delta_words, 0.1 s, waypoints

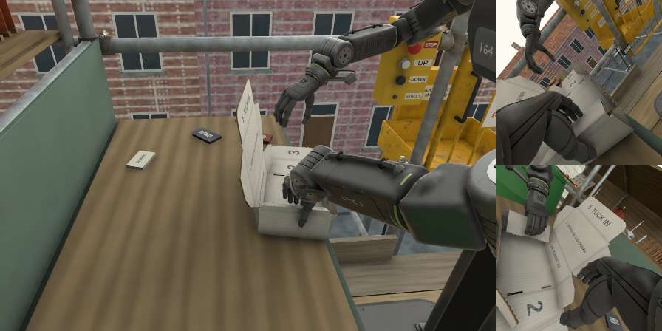R 127 410 823, -14 98 -11, -83 -18 -53, 59, tips 13 4 105, 18 76 106, 3 76 105, -10 78 102, -23 79 90. L 119 486 561, -8 99 7, -6 6 -100, 49, tips 11 -6 105, 17 -66 105, 3 -69 105, -10 -66 102, -23 -67 92. Base. Camera 559, 1 56 83, 100 -1 0

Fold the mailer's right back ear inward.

R left 26 up 8 away 38 tipnear 2 ccw 3 tipleft 3 open 4t500497500i500501500m500501500r500500500l500501500 L near 1 close 9t502492500i501505500m500501500r500503500l500503500 B501500500
